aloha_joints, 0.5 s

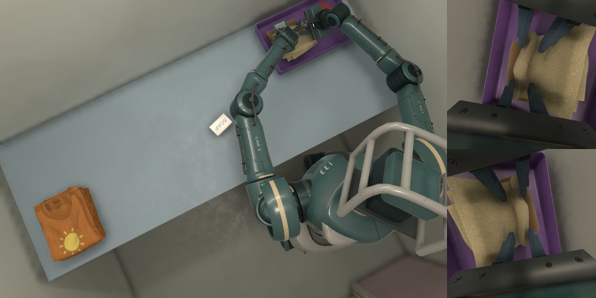R joints 71 20 -70 54 72 -63 -74, 673 -114 854, 35 29 -89, 89 19 41, 28. L joints 86 1 -105 49 82 -50 -27, 658 -30 852, 44 -20 -88, -90 -18 -41, 28. Torso joints 360. Base. Camera 129 351 2061, 13 -4 -99, -25 -97 0
[1.495, 0.017, -1.838, 0.864, 1.430, -0.871, -0.466, 0.25, 1.242, 0.343, -1.219, 0.946, 1.263, -1.106, -1.299, 0.25, 0.360, 0.000, 0.000, 0.000]

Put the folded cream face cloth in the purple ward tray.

[1.585, 0.050, -1.776, 0.900, 1.528, -1.001, -0.512, 0.26, 1.326, 0.328, -1.167, 0.923, 1.290, -1.281, -1.302, 0.26, 0.358, 0.000, 0.000, 0.000]
